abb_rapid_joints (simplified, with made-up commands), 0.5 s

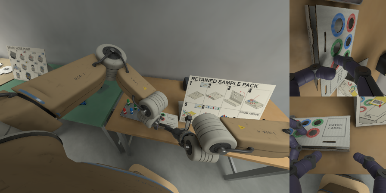R joints 83 0 -100 113 -81 -51 -77, 376 -3 89, 56 28 -78, 21 -96 -19, 58, tips 0 -38 146, 0 37 147. L joints 95 4 -116 113 -74 -41 34, 417 104 73, 58 -4 -82, 80 25 55, 0, tips 0 0 146, 0 -11 109. Torso joints 505. Base. Camera 94 35 576, 63 31 -71, 44 -90 0
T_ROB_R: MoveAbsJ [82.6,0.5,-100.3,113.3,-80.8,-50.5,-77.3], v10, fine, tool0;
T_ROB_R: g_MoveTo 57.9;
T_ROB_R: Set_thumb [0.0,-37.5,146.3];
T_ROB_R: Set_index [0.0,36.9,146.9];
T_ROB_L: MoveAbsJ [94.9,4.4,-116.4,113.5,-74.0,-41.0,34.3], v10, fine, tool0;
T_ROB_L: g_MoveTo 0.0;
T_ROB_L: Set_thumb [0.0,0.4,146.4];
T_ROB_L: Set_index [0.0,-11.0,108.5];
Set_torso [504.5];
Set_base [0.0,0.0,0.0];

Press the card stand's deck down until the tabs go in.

T_ROB_R: MoveAbsJ [86.3,-5.9,-99.3,80.7,-66.3,-30.7,-119.4], v300, fine, tool0;
T_ROB_R: g_MoveTo 18.5;
T_ROB_R: Set_thumb [0.0,-21.8,145.2];
T_ROB_R: Set_index [0.0,19.5,144.8];
T_ROB_L: MoveAbsJ [94.8,4.4,-116.4,113.4,-73.9,-41.1,34.2], v10, fine, tool0;
T_ROB_L: g_MoveTo 0.2;
T_ROB_L: Set_thumb [0.0,-0.3,146.1];
T_ROB_L: Set_index [0.0,-11.0,107.5];
